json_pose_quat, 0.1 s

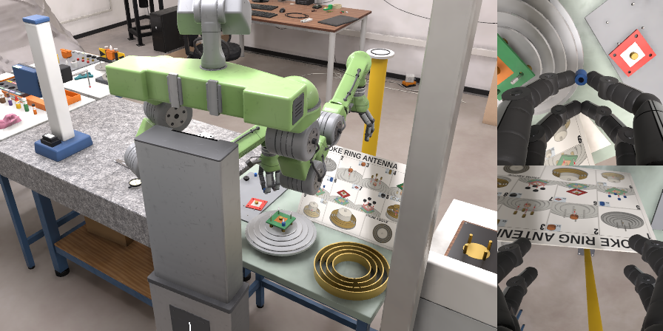R 590 -214 345, 0 0 -100, 0 100 0, 100, tips 18 -58 146, 18 58 147, -18 58 147, -18 -58 147. L 408 25 148, 0 0 -100, 68 74 1, 9, tips 18 13 146, 18 -12 146, -18 -5 146, -18 8 146. Base. Camera -971 -641 1139, 76 41 -50, 47 -88 -2
{"right": {"position": [0.590, -0.214, 0.345], "rotation": [0.001, 0.000, -1.000, 0.001], "gripper": 0.100, "thumb": [0.018, -0.058, 0.146], "index": [0.018, 0.058, 0.147], "middle": [-0.018, 0.058, 0.147], "ring": [-0.018, -0.058, 0.147]}, "left": {"position": [0.408, 0.025, 0.148], "rotation": [0.001, 0.363, 0.932, 0.002], "gripper": 0.009, "thumb": [0.018, 0.013, 0.146], "index": [0.018, -0.012, 0.146], "middle": [-0.018, -0.005, 0.146], "ring": [-0.018, 0.008, 0.146]}, "base": [0.000, 0.000, 0.000]}

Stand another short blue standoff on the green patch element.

{"right": {"position": [0.590, -0.214, 0.344], "rotation": [0.000, 0.000, -1.000, 0.001], "thumb": [0.018, -0.058, 0.147]}, "left": {"position": [0.388, -0.025, 0.154], "rotation": [-0.001, 0.392, 0.920, -0.002], "gripper": 0.000, "thumb": [0.018, 0.009, 0.144], "index": [0.018, -0.006, 0.144], "middle": [-0.018, 0.002, 0.143], "ring": [-0.018, 0.002, 0.143]}}
